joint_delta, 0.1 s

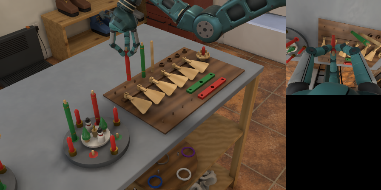R joints -24 44 73 34 -94 129, 553 281 179, 0 0 -100, -9 -100 0, 9, tips 0 -13 151, 11 7 151, -11 7 151. Torso joints 724. Base. Camera -298 685 690, 70 -38 -60, -51 -86 -5

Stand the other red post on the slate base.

R444488565479481571509t500523486i470483477m530483476 B500500500
